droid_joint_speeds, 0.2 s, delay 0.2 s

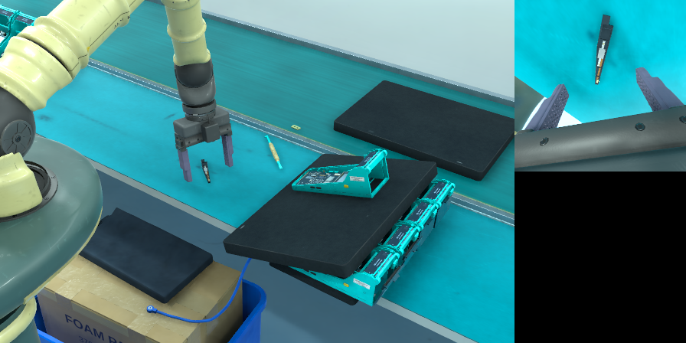R joints -3 64 10 97 -37 30 -28, 547 43 29, -6 -16 -98, 94 -35 0, 91. Torso joints 727. Camera -338 -719 836, 67 48 -57, 58 -81 0

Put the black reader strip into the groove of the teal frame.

[-0.53, 0.04, -0.34, 0.02, -0.46, 0.18, -0.03, 0.15, 0.000]
